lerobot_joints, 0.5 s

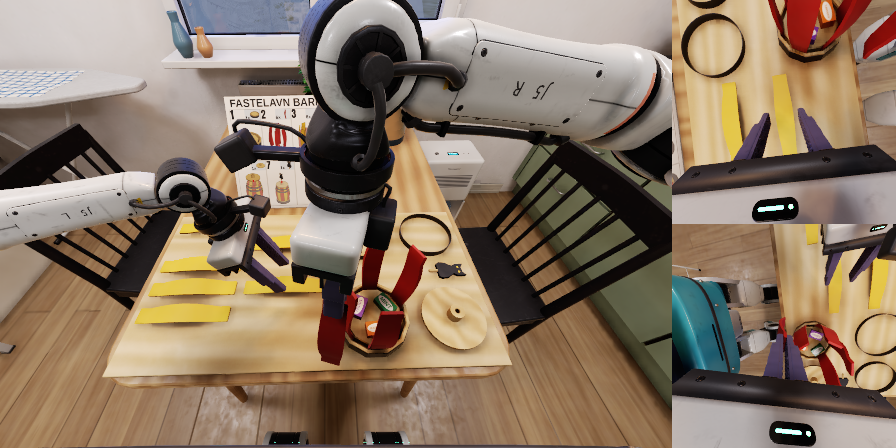R joints 96 15 -78 114 -71 96 26, 282 0 236, -14 5 -99, 96 -25 -15, 5. L joints 78 49 -91 111 -91 65 -29, 420 117 72, 0 -36 -93, -100 -2 0, 52. Torso joints 323. Base. Head 0 49. Camera 149 0 539, 66 0 -75, 0 -100 0
{"right_j1.pos": 96.4, "right_j2.pos": 15.4, "right_j3.pos": -77.6, "right_j4.pos": 114.0, "right_j5.pos": -70.9, "right_j6.pos": 96.0, "right_j7.pos": 25.8, "right_grip.pos": 4, "left_j1.pos": 78.3, "left_j2.pos": 49.3, "left_j3.pos": -91.3, "left_j4.pos": 110.9, "left_j5.pos": -90.5, "left_j6.pos": 64.8, "left_j7.pos": -29.3, "left_grip.pos": 40, "t1.pos": 322.6, "forward.pos": 0.0, "left.pos": 0.0, "turn_left.pos": 0.0, "pan.pos": -0.1, "tilt.pos": 48.7}

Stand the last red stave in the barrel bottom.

{"right_j1.pos": 97.6, "right_j2.pos": 19.8, "right_j3.pos": -74.7, "right_j4.pos": 126.8, "right_j5.pos": -72.3, "right_j6.pos": 99.1, "right_j7.pos": 13.9, "right_grip.pos": 0, "left_j1.pos": 78.5, "left_j2.pos": 48.3, "left_j3.pos": -91.7, "left_j4.pos": 110.7, "left_j5.pos": -91.3, "left_j6.pos": 65.5, "left_j7.pos": -28.2, "left_grip.pos": 40, "t1.pos": 322.6, "forward.pos": -0.2, "left.pos": 0.0, "turn_left.pos": 0.0, "pan.pos": -0.3, "tilt.pos": 48.7}
